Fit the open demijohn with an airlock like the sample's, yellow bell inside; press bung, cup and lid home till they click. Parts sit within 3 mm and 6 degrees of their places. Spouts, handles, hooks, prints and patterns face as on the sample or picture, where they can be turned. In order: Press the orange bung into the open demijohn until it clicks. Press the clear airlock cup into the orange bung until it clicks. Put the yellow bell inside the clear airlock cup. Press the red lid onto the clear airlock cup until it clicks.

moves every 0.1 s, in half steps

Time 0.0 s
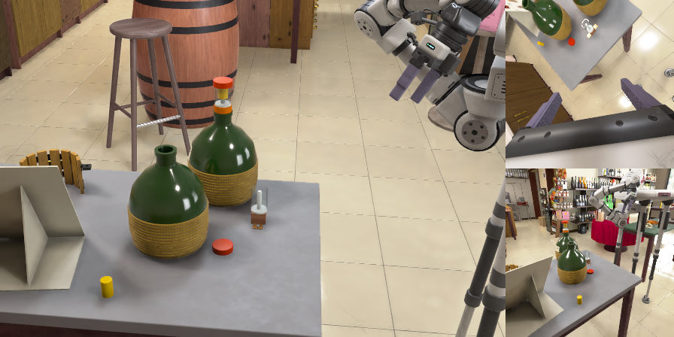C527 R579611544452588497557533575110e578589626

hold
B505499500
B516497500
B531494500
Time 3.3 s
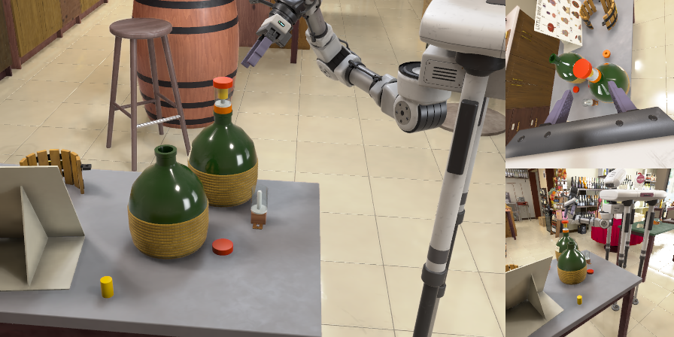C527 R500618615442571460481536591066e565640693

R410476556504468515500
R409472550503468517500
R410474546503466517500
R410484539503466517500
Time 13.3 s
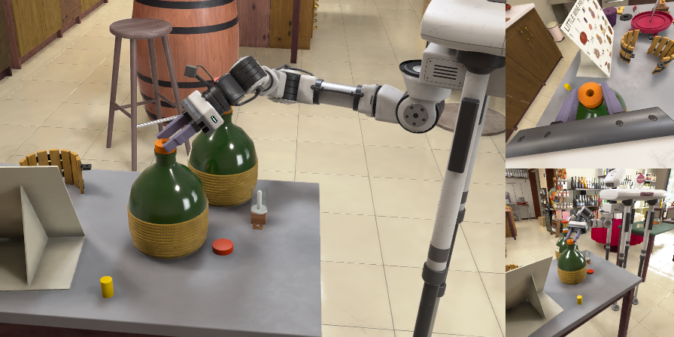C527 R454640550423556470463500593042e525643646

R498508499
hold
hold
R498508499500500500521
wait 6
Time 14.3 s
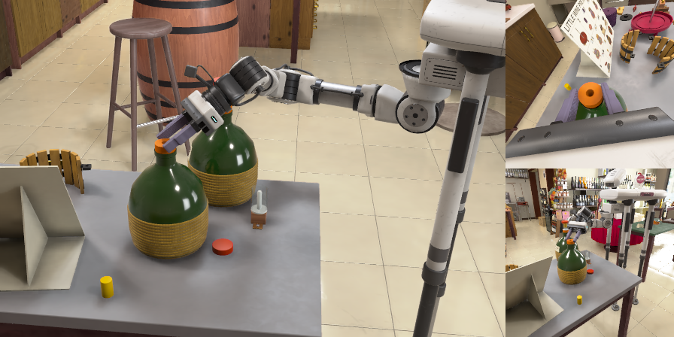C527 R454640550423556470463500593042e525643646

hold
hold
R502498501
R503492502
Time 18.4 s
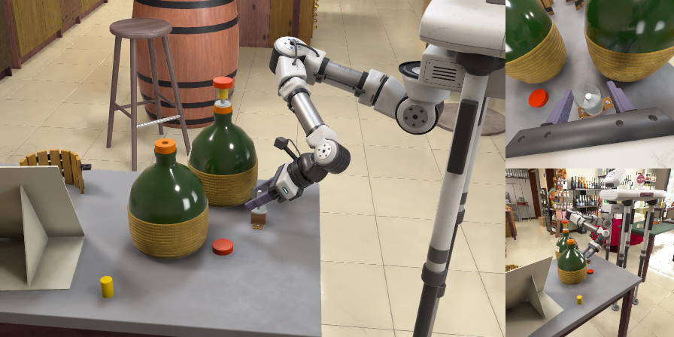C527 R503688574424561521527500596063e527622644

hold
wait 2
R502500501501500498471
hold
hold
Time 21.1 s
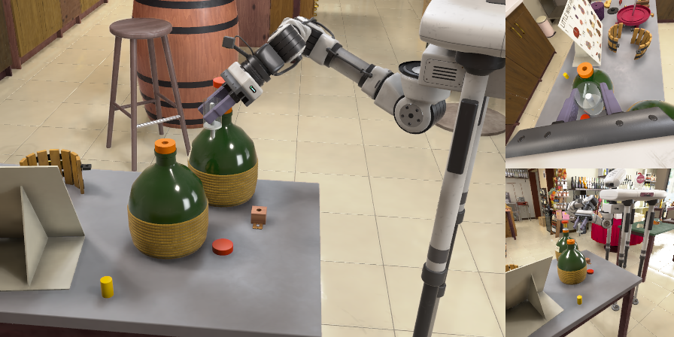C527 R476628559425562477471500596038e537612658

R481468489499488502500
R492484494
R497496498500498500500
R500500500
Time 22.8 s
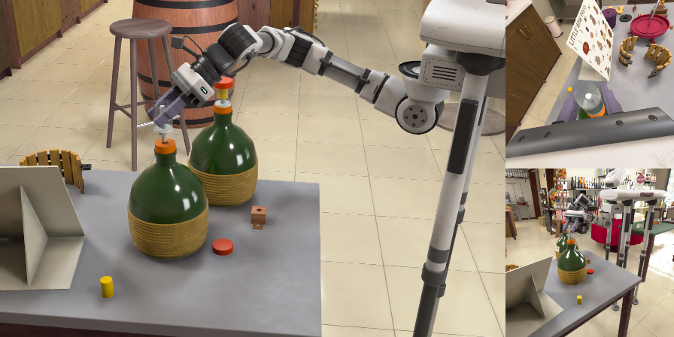C527 R451625548427562471463500593038e529615644

R500520500
R500520500
R499524502
R497524500
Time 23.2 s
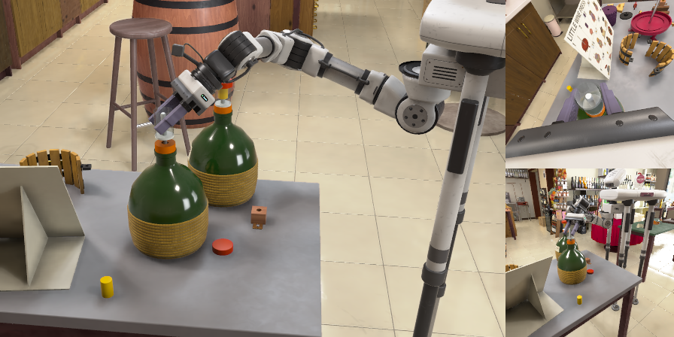C527 R451630548427562471463500593038e529617645

R498524499
R496524499
R494524498501500498500
R491532499
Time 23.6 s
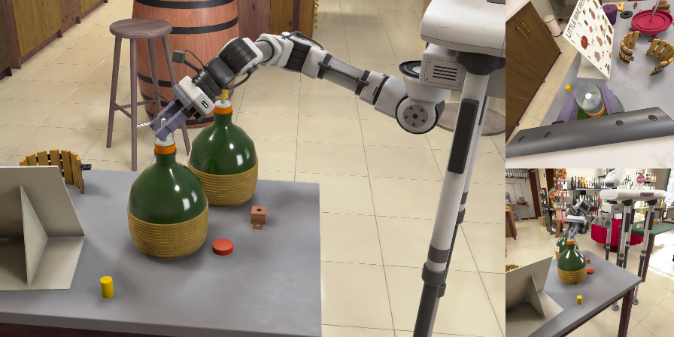C527 R451633548427562471463500593038e528619645

R491540499502500494500
R490546497
R490548497
hold
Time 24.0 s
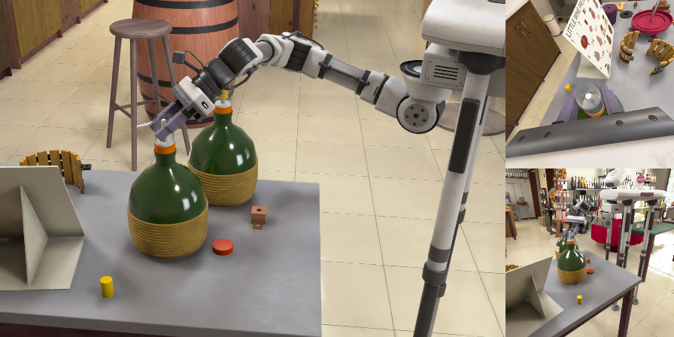C527 R451633548427562471463499593038e528619645

hold
R491538499
R493528500501502496500
R496518499500502497500
R497510500498500499500
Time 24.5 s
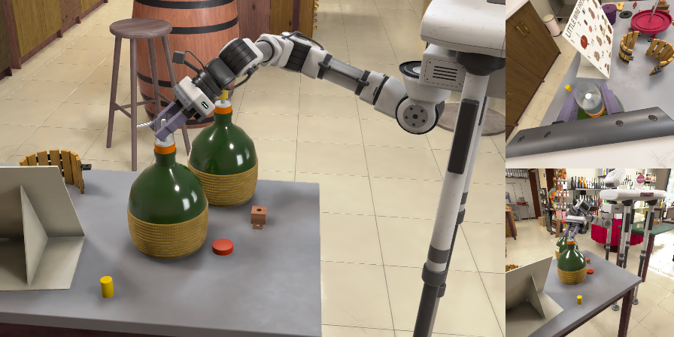C527 R451633548427562472463499593038e528619645

hold
R498508499
hold
hold
R497508500498500499518
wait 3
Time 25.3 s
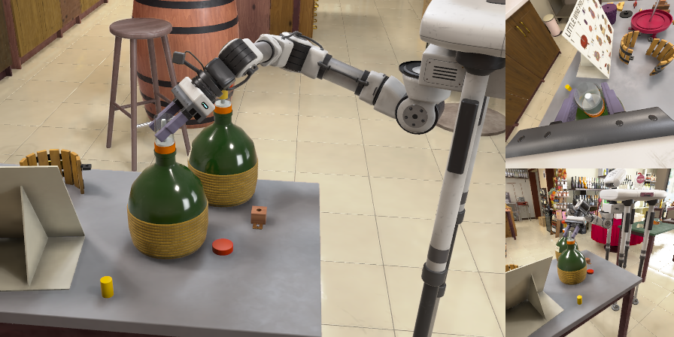C527 R451633548427562471463500593043e528619645

R500502500
R503498500500500500500
R506496502
R515492506
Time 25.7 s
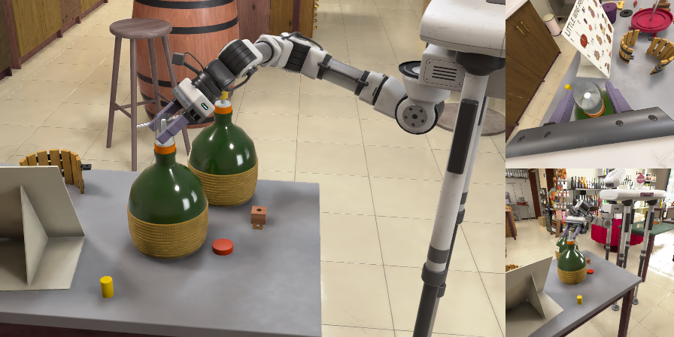C527 R451634548427562471463500593056e528619645

R533478512500502500500
R549456518499506502500
R542432511499514504500e514464501
R514410498499524509500e497468460
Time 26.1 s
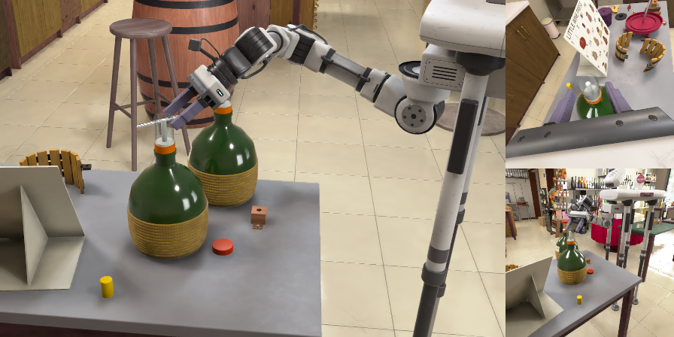C527 R459627551425561473466500594056e531614648

R481420469499526509500e482474425
R455454440498520506500e483468404
R440490422499512504500e484478397
R435508416500508503500
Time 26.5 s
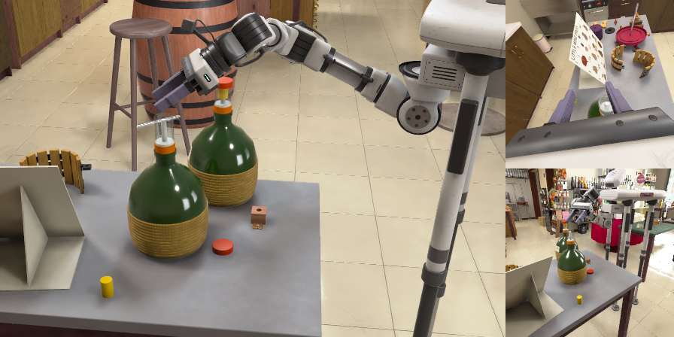C527 R452614540419557486482500598056e528608629

R433520415500506503500
R435528413500504503500
R438536415500504503500
R444550417
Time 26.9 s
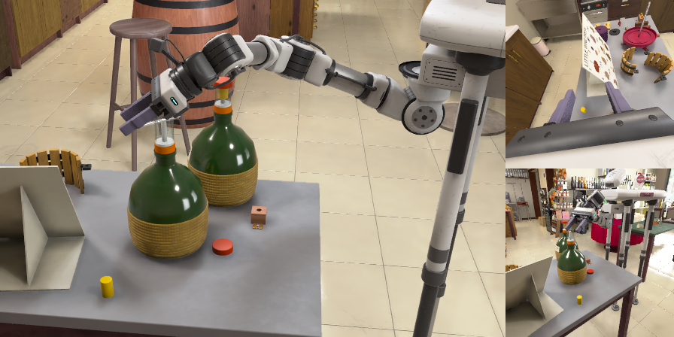C527 R438619522418556489487499599056e526612605

R455566426498502503500
R465584435498502503500
R478596449500502503500
R491604461
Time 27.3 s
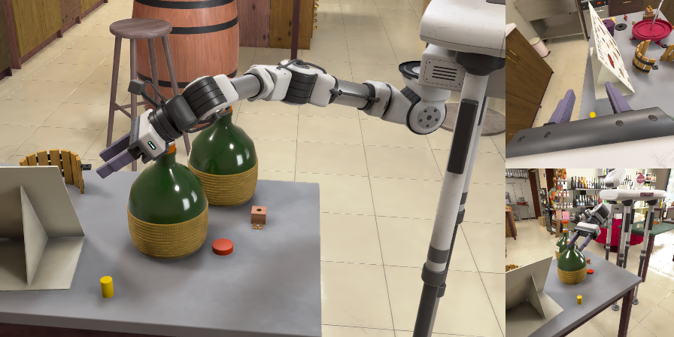C527 R431635509417555491489500599056e526621589

R503608475
R510610483
R514612488
R514612488
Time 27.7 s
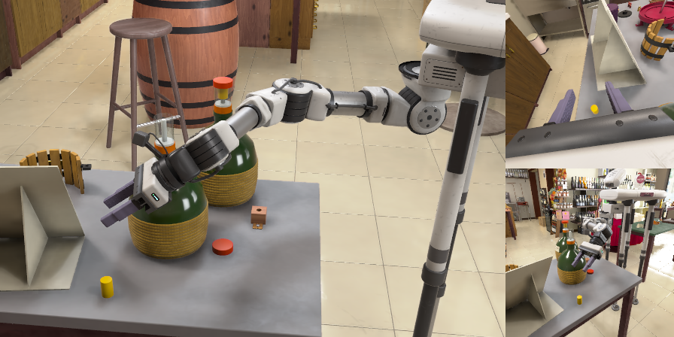C527 R432659504417555491489499599056e524632588

R513606489
R513598489
R511580491
R507554493
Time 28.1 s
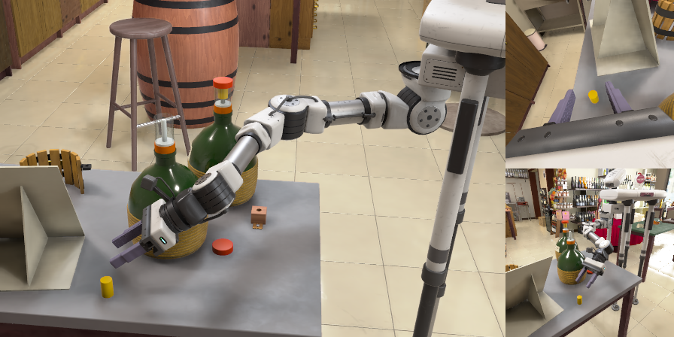C527 R435679502417555491489500599056e523642588

R505528496
R503512500
hold
hold
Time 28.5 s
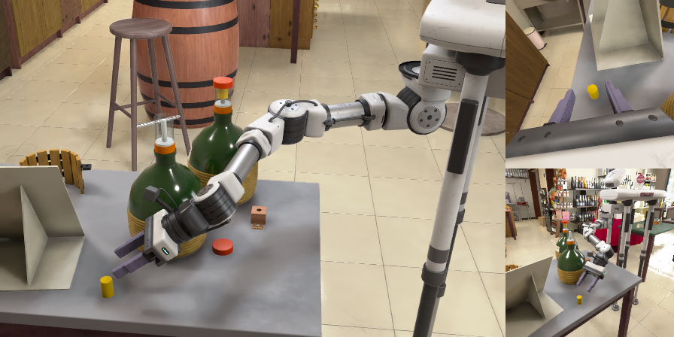C527 R435683502417555491489500599056e523643588

hold
R493506500500500500490
R486516499
R476530500
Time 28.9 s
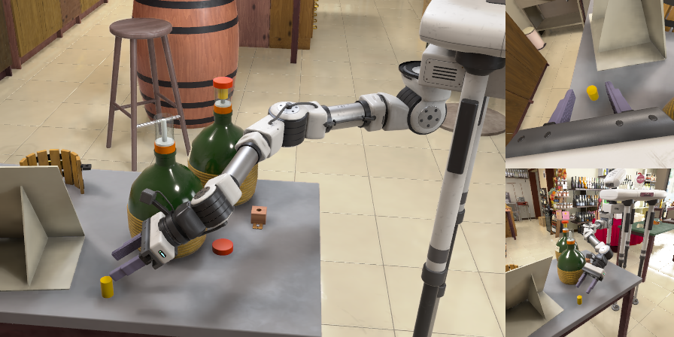C527 R433686502417555491489500599049e524644587

R468536499
R473532500
R484522498
R491510499
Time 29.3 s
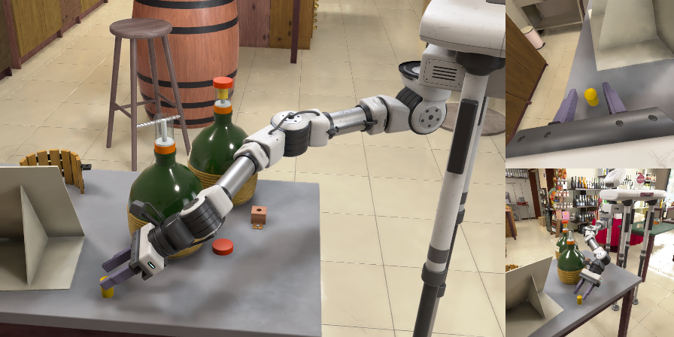C527 R428692502417555491489499599046e525649582

hold
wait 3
R500500500500500500475
hold
hold
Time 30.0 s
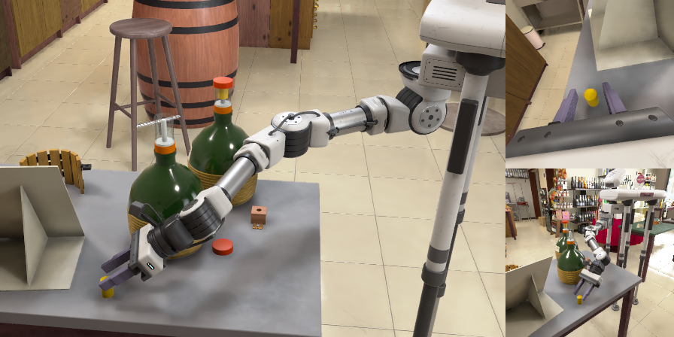C527 R428692501417555491489500599045e525649582

hold
hold
hold
R500498500
R500488500
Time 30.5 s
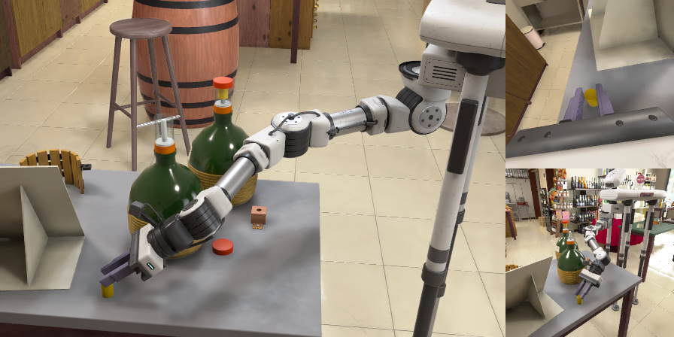C527 R428692501417555491489500599023e525649582

R502472501
R508446503
R516424505
R529410508
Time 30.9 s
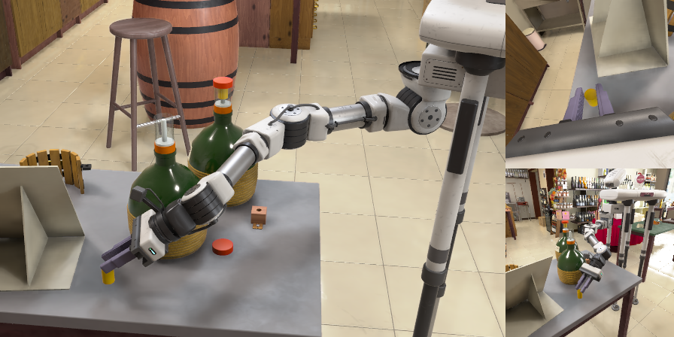C527 R430681502417555491489500599023e524643585

R542406511
R547406514
R548406512
R548406512
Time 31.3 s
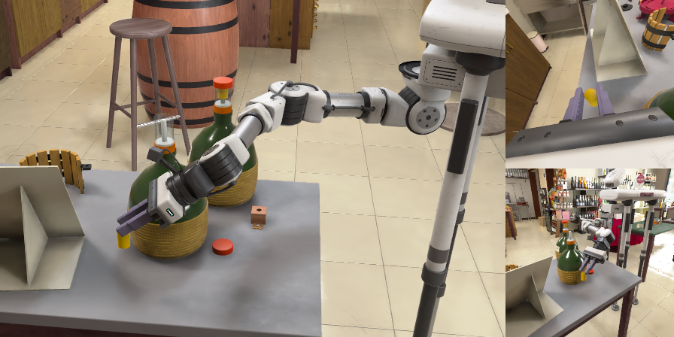C527 R439661504417555491488500599023e523632593

R548404512
R547406514
R547406514e511442523
R546408518500500500500
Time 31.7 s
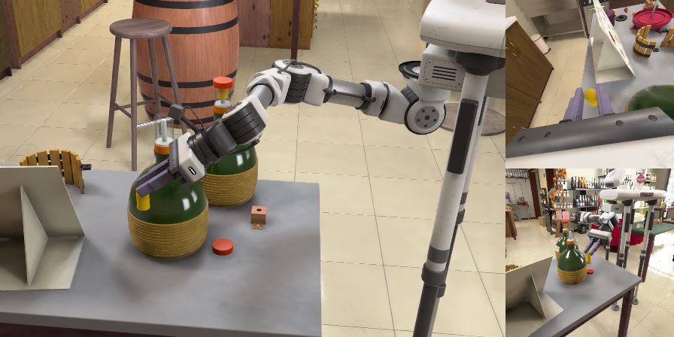C527 R450641507417555490488500599023e524620598

R548410525500498500500
R548416540
R547422551500496500500e503480554
R543432566500494500500e499492569
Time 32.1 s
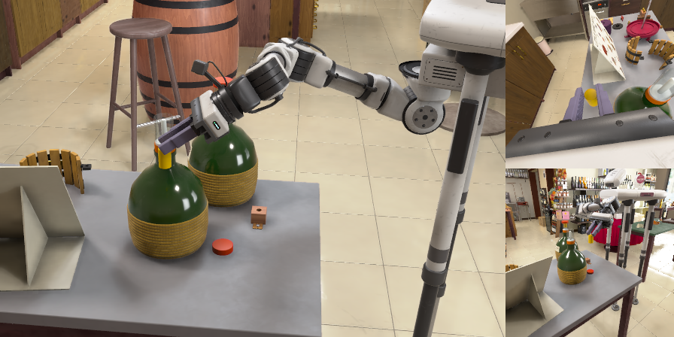C527 R460622515417554489486500599023e526612608

R538442577500494497500
R537450586498494499500
R536458590500492500500
R531468594501490498500
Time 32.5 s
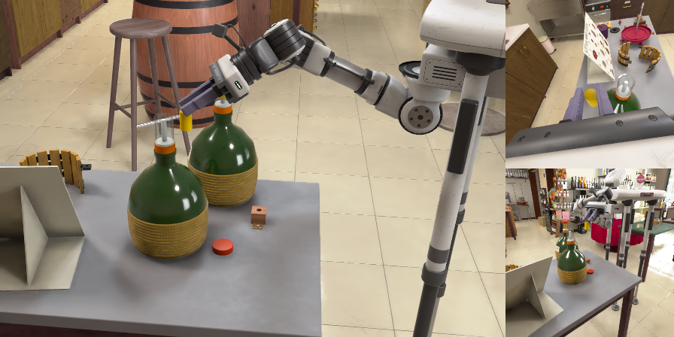C527 R469611533418554484481500598023e527609627

R528476594501486498500
R520490591500482500500
R513502584500480500500
R505508561498482499500e514542572
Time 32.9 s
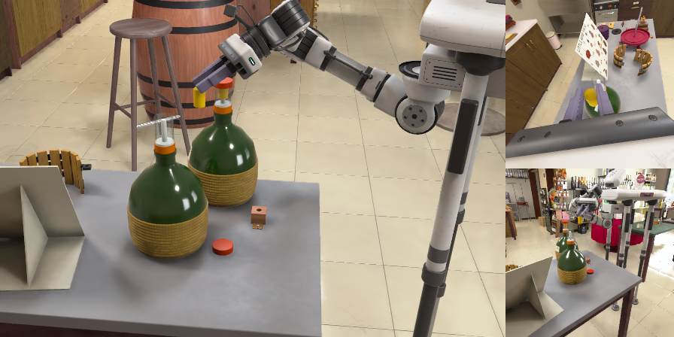C527 R474608552420554474469499595023e532613649

R503508537498488499500e508534543
R501506516
hold
hold
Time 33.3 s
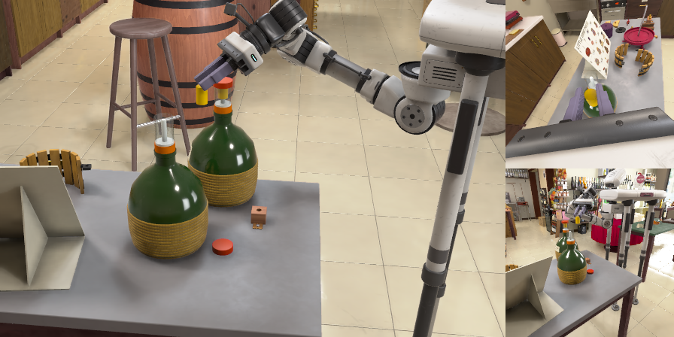C527 R474609557422555469464500593023e533617654

R490500497
R476500492
R456500483
R438500477
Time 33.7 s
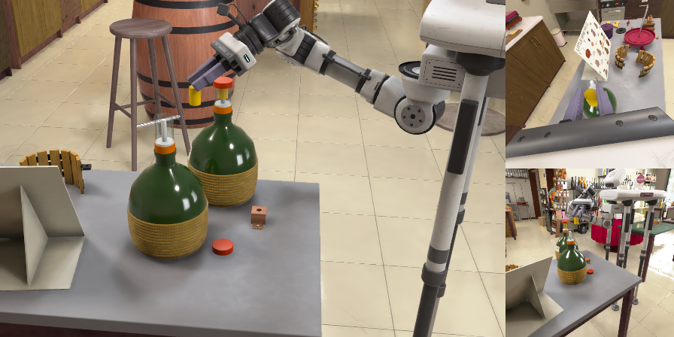C527 R469609555422555470464500593023e532617652

R427502472
R428504473
R452512480
R477522491
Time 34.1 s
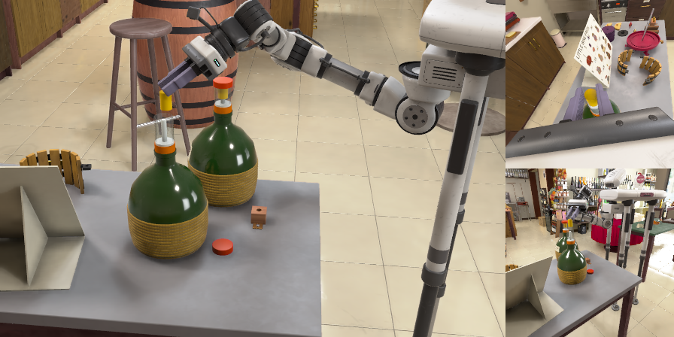C527 R456610550422555470464500593023e528618644

R492522497
R497518500
R500518500
R500522500500498500500
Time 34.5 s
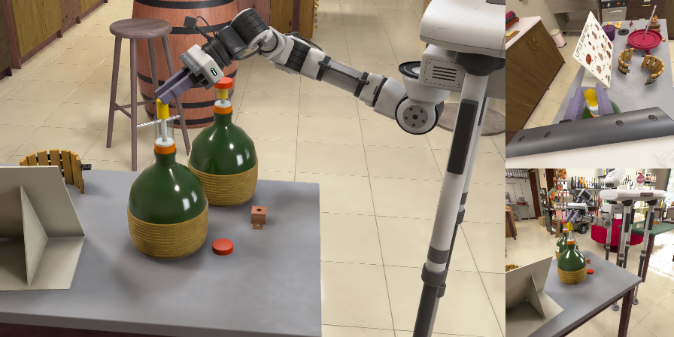C527 R454614549422555470464500593023e528620644

R500526500
R500526500
R500524500
R500522500
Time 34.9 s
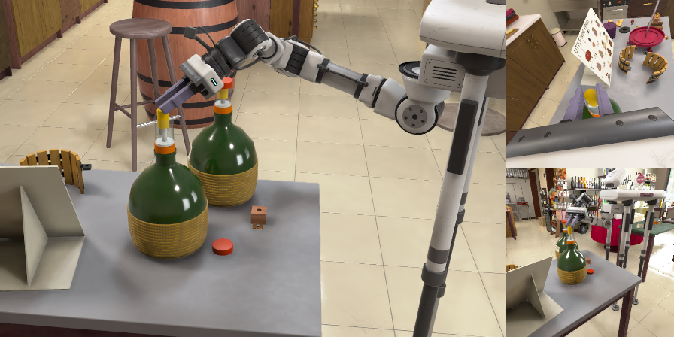C527 R454620549422555469463500593023e527623646

hold
R500504500
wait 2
R500500500500500500540
R500500500500500500540
R500500500500500500540
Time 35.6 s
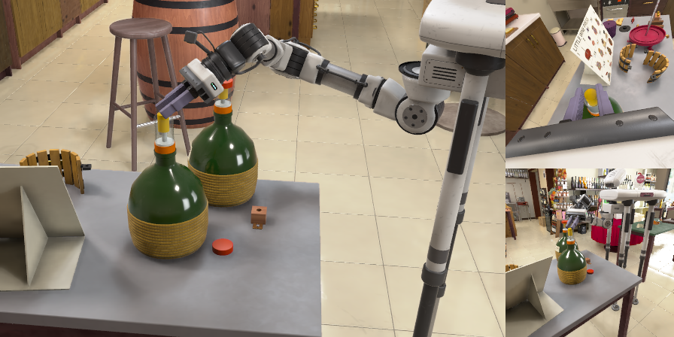C527 R454622549422555469463500593023e527624646

R500500500500500500540
R500500500500500500540
R500500500500500500528
hold
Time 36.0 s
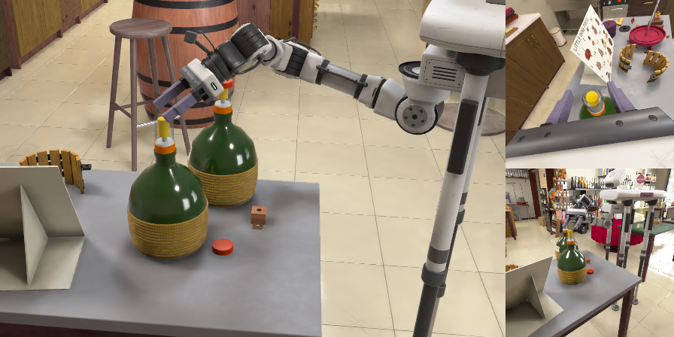C527 R454622549422555469463500593070e527624646

hold
R503494502
R509484504
R517464507501508498500
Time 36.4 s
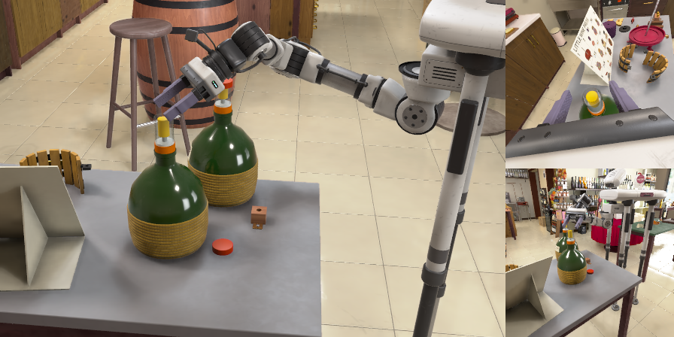C527 R455620550422555469463500593070e528623646

R521442508502518497500
R532434503501526496500
R545444496501532496500
R564466490501532496500
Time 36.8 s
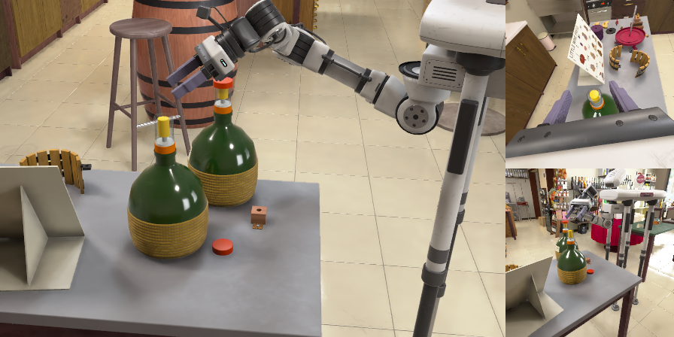C527 R462608551420557483480501598070e529611640

R587492482502526497500e505462462
R590524479501518498500e500484473
R573560481501512498500e493504483
R549588486501508498500
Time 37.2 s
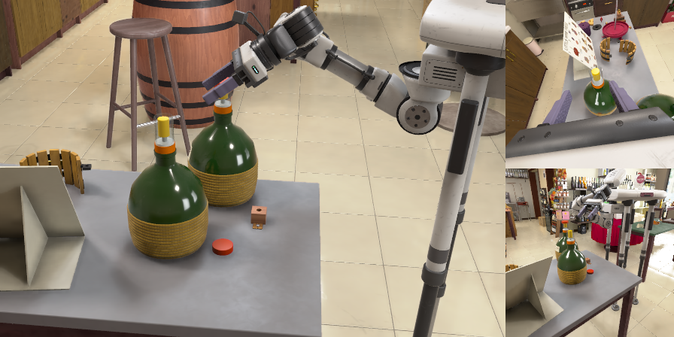C527 R478610547419558495494500600070e530607634

R530604490
R519610494
R514610495
R515610493
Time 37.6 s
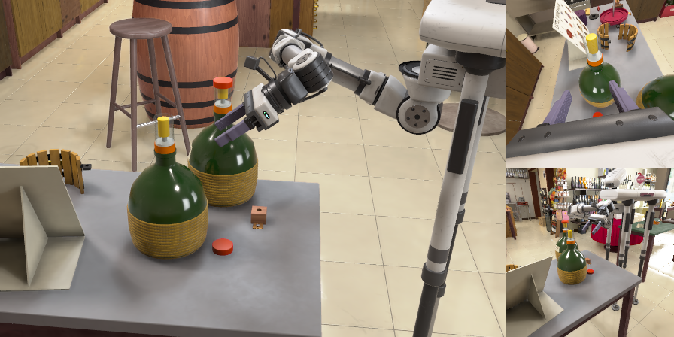C527 R484632545419558497496500600070e527615635

R516610492500500497500
R515608493
R514608495
R516608495500502500500
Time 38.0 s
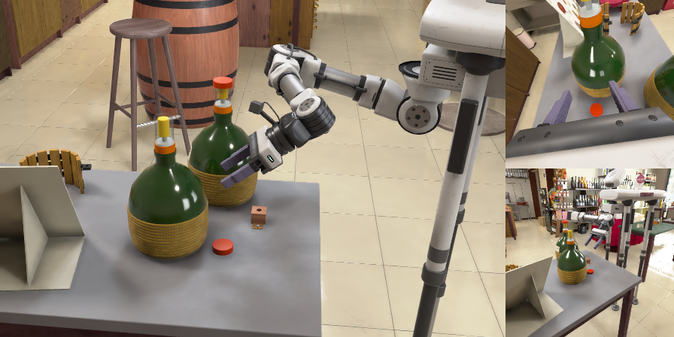C527 R487656544419559497497500600070e523625634

R517610493
R515606493
R514598495
R511578495e496512482
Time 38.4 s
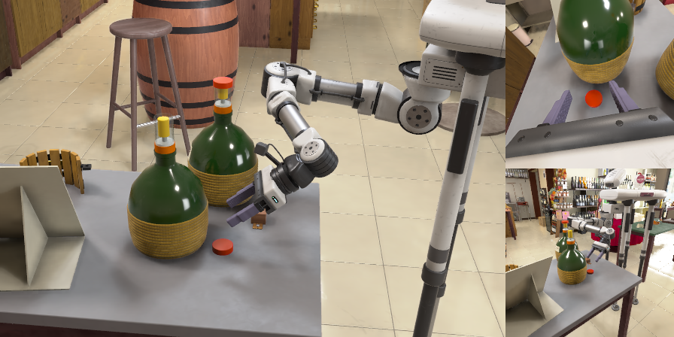C527 R491681542419559498498500600070e521636631

R507554497e498492489
R503528500e499494494
R503512500
hold
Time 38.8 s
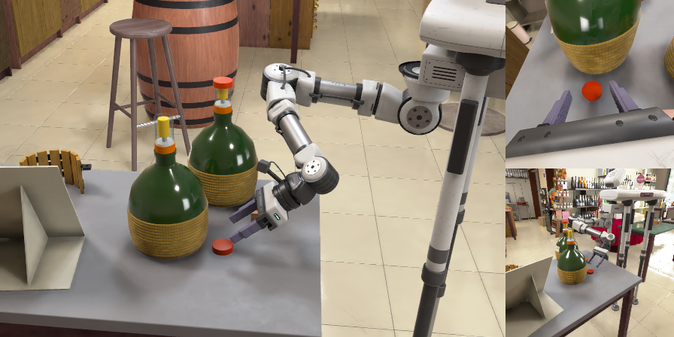C527 R492689542419559498498500600070e521635629

hold
hold
R493508500
R486520499
R476536500
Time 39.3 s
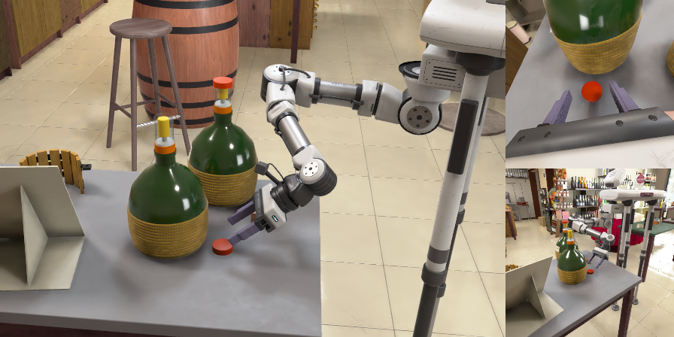C527 R491690542419559498498500600070e521636629

R471546499
R474540498
R484530498
R493514500
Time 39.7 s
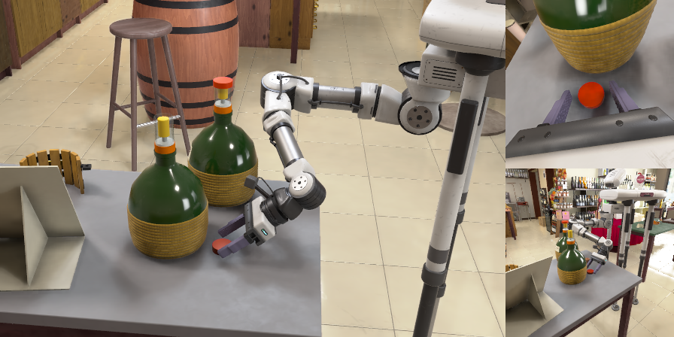C527 R485698541419559498498500600070e520641628

hold
hold
R500500500500500500472
hold
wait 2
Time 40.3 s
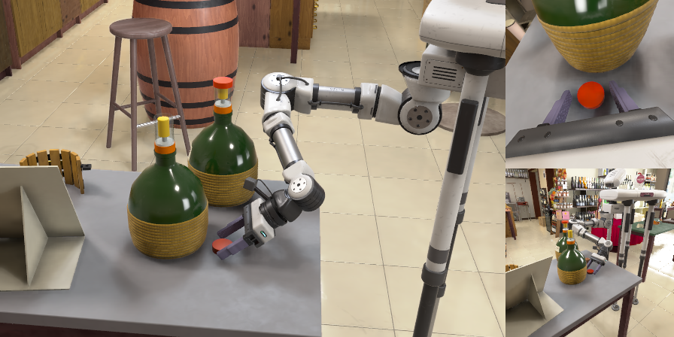C527 R485700541419559498498500600067e520641628

hold
hold
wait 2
R500498500500500500494
R502486501
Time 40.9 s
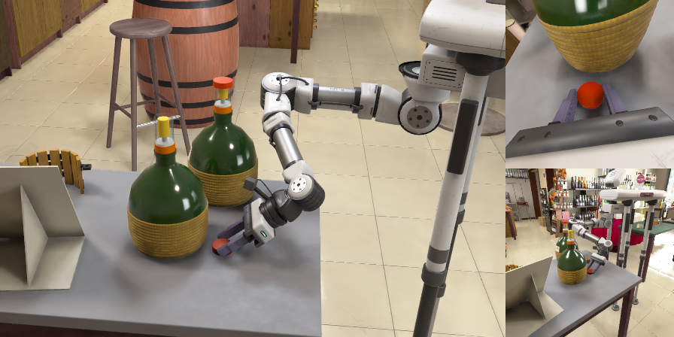C527 R485699541419559498498500600046e520641628

R504470501
R521450498500496500500
R544436495500490500500e506456509
R570438492500484500500
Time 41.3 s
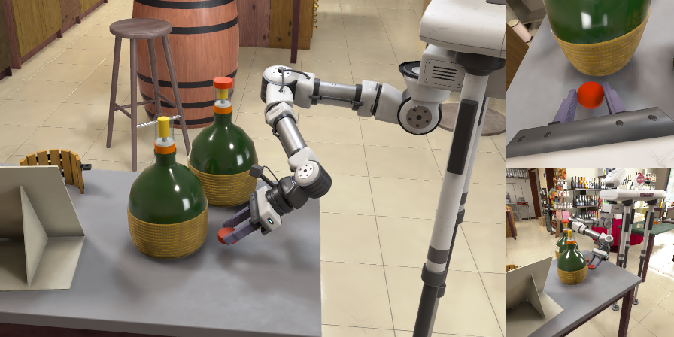C527 R488692541419559496495500600046e521635630

R590446489500482500500
R598450487500480500500
R595446488500480500500
R576430491501480498500
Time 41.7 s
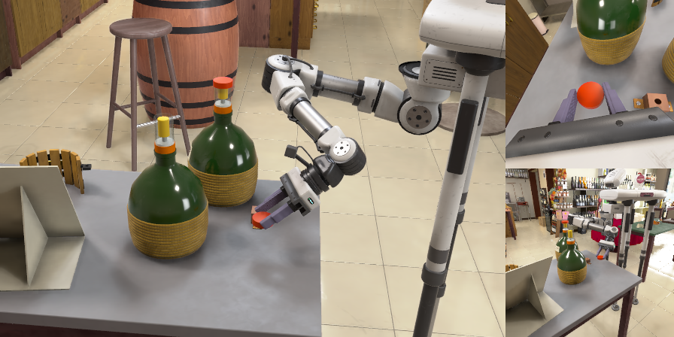C527 R509678539421559483480500598046e522629630

R550414496501480498500
R506406502500484500500
R467406508500490500500
R437412511500494500500
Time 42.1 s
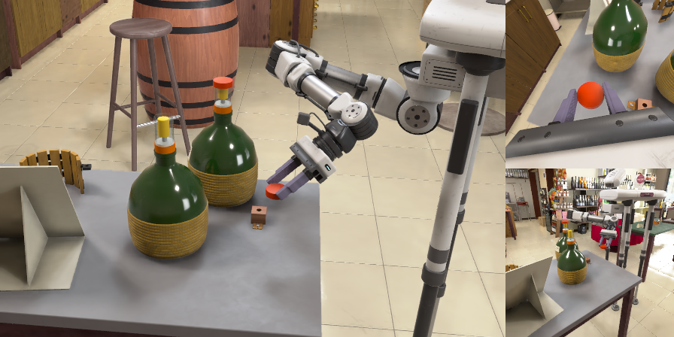C527 R512659539424559475468500595046e525621638

R425418512
R422422512499498502500
R422422512
R421422514499498502500
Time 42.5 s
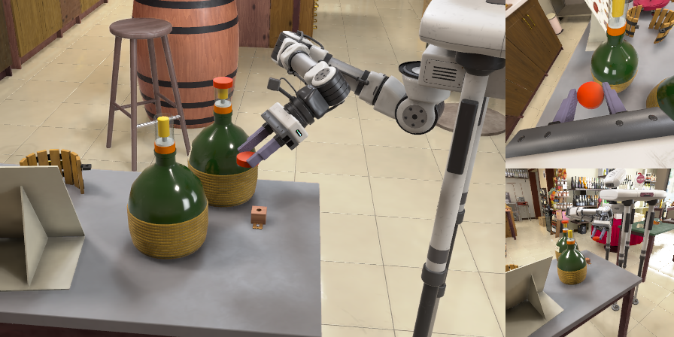C527 R496642542424559473467500594046e529617646

R421422514
R421424514500498500500
R421424514
R422422515499498502500
